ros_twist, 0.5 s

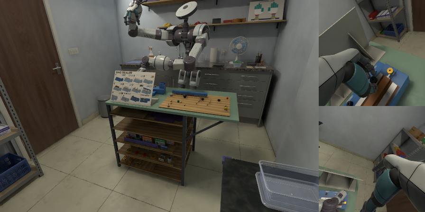R 649 -220 1495, 0 0 -100, 100 0 0, 119, tips 21 -14 152, 30 130 154, 6 130 155. L 698 -170 918, -1 0 -100, -100 9 1, 24, tips 21 -36 153, 34 -81 155, 9 -80 154. Base. Camera 1834 1043 1395, -70 -58 -41, -63 78 -4

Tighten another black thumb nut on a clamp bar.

right_twist: {linear: {x: 0.000, y: 0.000, z: 0.000}, angular: {x: 0.00, y: 0.00, z: 0.00}}
right_gripper: {position: 0.119}
right_thumb: {thumb_x: 0.000, thumb_y: 0.000, thumb_z: 0.000}
right_index: {index_x: 0.000, index_y: 0.000, index_z: 0.000}
right_middle: {middle_x: 0.000, middle_y: 0.000, middle_z: 0.000}
left_twist: {linear: {x: 0.000, y: -0.003, z: -0.004}, angular: {x: -0.01, y: -0.01, z: 1.23}}
left_gripper: {position: 0.024}
left_thumb: {thumb_x: 0.000, thumb_y: 0.000, thumb_z: 0.000}
left_index: {index_x: 0.000, index_y: 0.000, index_z: 0.000}
left_middle: {middle_x: 0.000, middle_y: 0.000, middle_z: 0.000}
cmd_vel: {linear: {x: 0.000, y: 0.000}, angular: {z: 0.000}}
